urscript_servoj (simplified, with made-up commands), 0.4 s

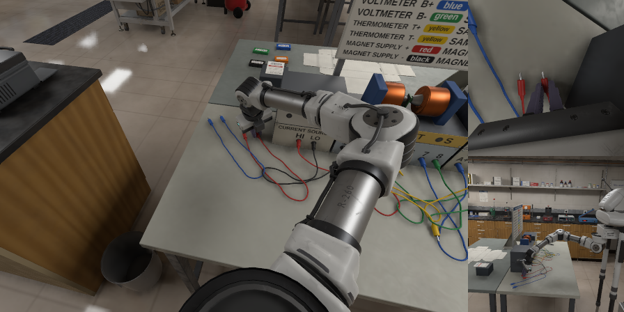R joints 32 99 -108 87 81 -68 23, 869 64 18, 31 -11 -95, 55 -79 27, 12. Torso joints 605. Base. Head 12 49. Camera 246 16 594, 65 14 -75, 21 -98 0
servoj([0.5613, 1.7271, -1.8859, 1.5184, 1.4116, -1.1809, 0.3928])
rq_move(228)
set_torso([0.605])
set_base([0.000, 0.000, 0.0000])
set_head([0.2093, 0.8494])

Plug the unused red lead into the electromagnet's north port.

servoj([0.6842, 1.8300, -1.7931, 1.7449, 1.4854, -1.2566, 0.5648])
rq_move(254)
set_head([0.2113, 0.8467])
